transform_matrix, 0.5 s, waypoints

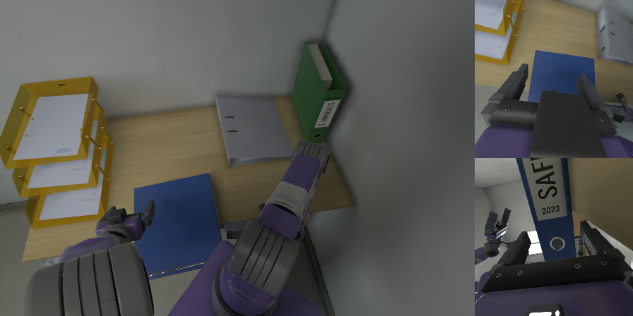R 185 -254 41, 79 61 -4, -3 -3 -100, 94. L 394 -101 269, 52 -56 -64, -71 -70 4, 94. Camera 10 -56 952, 30 -43 -85, -82 -58 0
right matrix: 0.609 -0.025 0.793 0.185 -0.793 -0.028 0.608 -0.254 0.007 -0.999 -0.037 0.041; gripper: 0.094
left matrix: 0.473 -0.711 0.520 0.394 -0.435 -0.702 -0.563 -0.101 0.766 0.040 -0.642 0.269; gripper: 0.094

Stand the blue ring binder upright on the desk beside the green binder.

right matrix: 0.602 -0.024 0.798 0.264 -0.798 -0.031 0.602 -0.195 0.010 -0.999 -0.038 0.038
left matrix: 0.473 -0.711 0.521 0.393 -0.435 -0.702 -0.563 -0.101 0.766 0.040 -0.642 0.269
